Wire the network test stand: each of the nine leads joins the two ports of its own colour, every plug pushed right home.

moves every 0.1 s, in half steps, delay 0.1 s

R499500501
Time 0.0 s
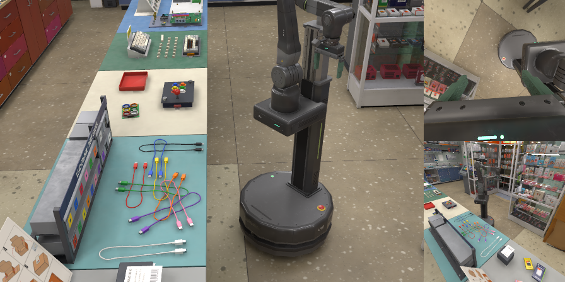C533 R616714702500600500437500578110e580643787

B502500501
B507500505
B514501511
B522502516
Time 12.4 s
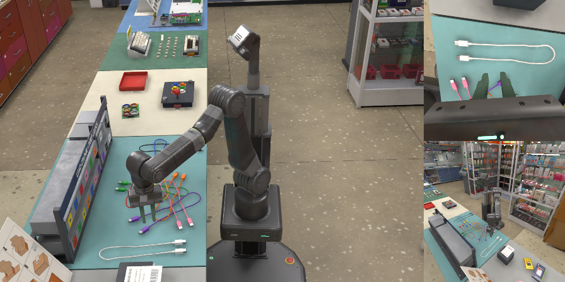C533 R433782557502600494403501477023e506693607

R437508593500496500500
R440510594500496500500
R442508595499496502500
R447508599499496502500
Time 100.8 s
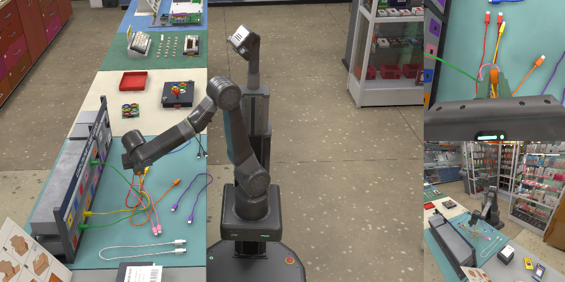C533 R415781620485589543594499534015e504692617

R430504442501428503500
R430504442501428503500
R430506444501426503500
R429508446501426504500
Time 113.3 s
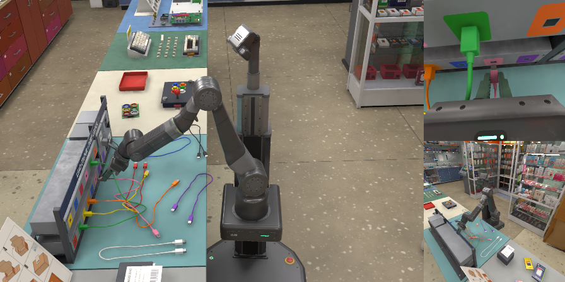C533 R378795634437577499499500600015e490696626

R487498500
R485498500
R482500498
R475502498501500503500
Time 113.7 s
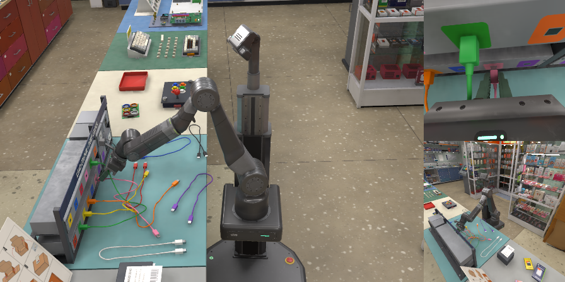C533 R375795634437578499499500600015e487697626

R475506498500500506500
R472510497
R478506497
R481500500
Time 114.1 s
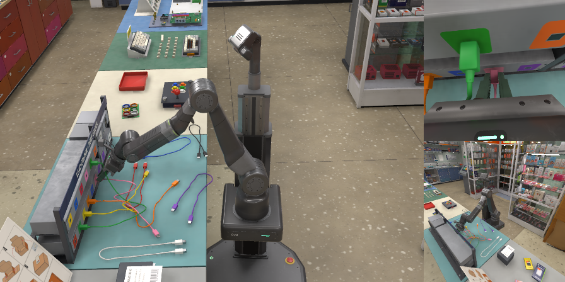C533 R374795634435576500499500600015e486698626

R490500499499500497500
R498498499
R501498498501500498500
hold
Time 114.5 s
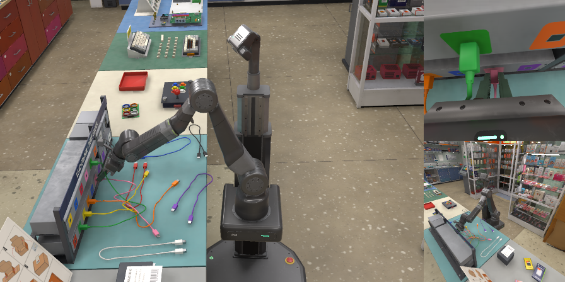C533 R374795634436577500499500600015e487697626

hold
R498498499499500497513
hold
hold
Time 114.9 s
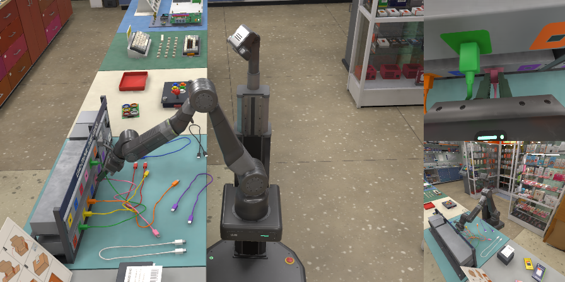C533 R374795634436577499499500600018e487697626

hold
R500498500
hold
hold
R509482499
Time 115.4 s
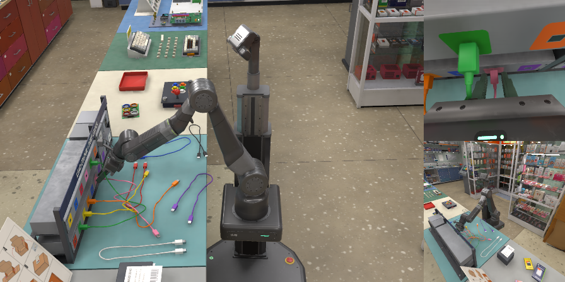C533 R374796634436577499499500600028e486698626

R519468500501502498500
R523462499501510498500
R525464500499520497500
R531470502499532496500
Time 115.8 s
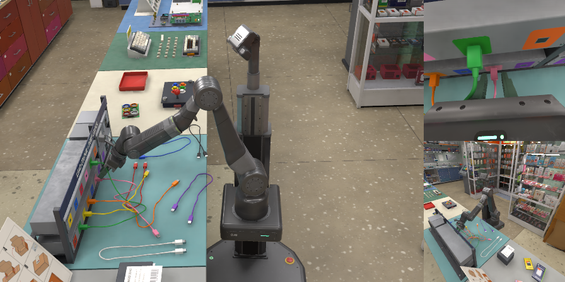C533 R378789634437578504506500600028e493695626

R537474508500544494500
R545482510499554491500
R554490515497560491500
R560498517494566492500
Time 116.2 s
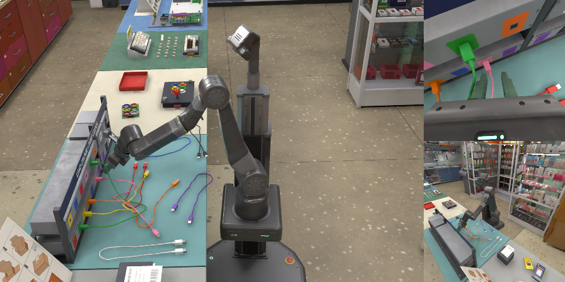C533 R387785636447581525542500591028e498693624

R563502520494568492500
R563506520494570492500
R562508522492570493500
R562510522491570495500
